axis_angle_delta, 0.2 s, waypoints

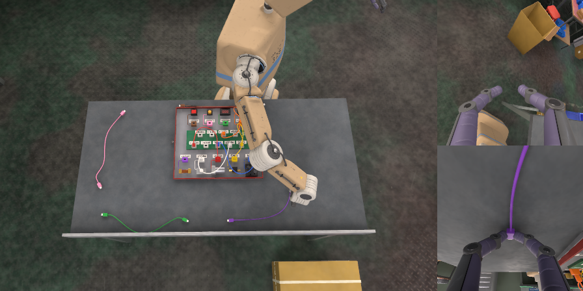R 344 -463 16, -9 48 -87, -98 -18 0, 8, tips 0 -12 146, 0 13 147. L 464 351 284, 59 -2 -81, 53 -74 41, 27, tips 0 22 146, 0 -22 147. Base. Camera 159 -903 1437, -12 32 -94, 94 34 0

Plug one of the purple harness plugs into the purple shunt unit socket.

right position: -0.1 0.0 0.0; rotation: -0.34 0.94 -0.02 0.4; gripper: 0.0; thumb: 0.0 2.8 -1.6; index: 0.0 -3.8 -2.5
left position: 0.0 0.0 0.0; gripper: 2.7; thumb: 0.0 0.0 0.0; index: 0.0 0.0 0.0
base: 0.0 0.0 0.0
